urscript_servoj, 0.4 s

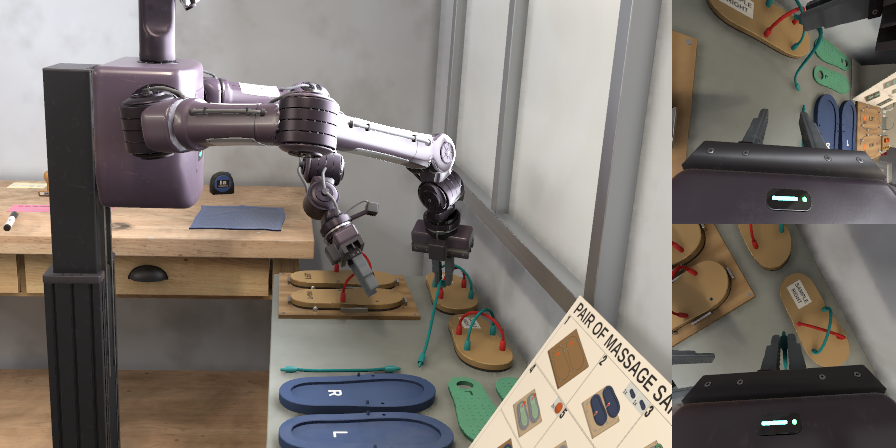R joints 98 33 -112 75 -54 18 -107, 626 -136 144, 16 34 -93, 90 -44 0, 10. L joints 88 18 -111 105 -32 -33 -12, 485 -114 115, 48 -49 -73, -4 -84 54, 44. Torso joints 747. Base. Camera 278 -1625 657, 8 96 -26, 100 -8 4
servoj([1.7153, 0.5751, -1.9509, 1.3072, -0.9341, 0.3189, -1.8593]) # right
rq_move(231) # right
servoj([1.5280, 0.3200, -1.9309, 1.8401, -0.5512, -0.5754, -0.2035]) # left
rq_move(152) # left
set_torso([0.747])
set_base([0.000, 0.000, 0.0000])

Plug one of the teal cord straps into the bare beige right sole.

servoj([1.7698, 0.5070, -1.9686, 1.2204, -1.1210, 0.2887, -1.6725]) # right
rq_move(255) # right
servoj([1.5289, 0.1921, -1.9994, 1.7495, -0.4875, -0.6522, -0.3543]) # left
set_base([0.000, 0.000, 0.0001])
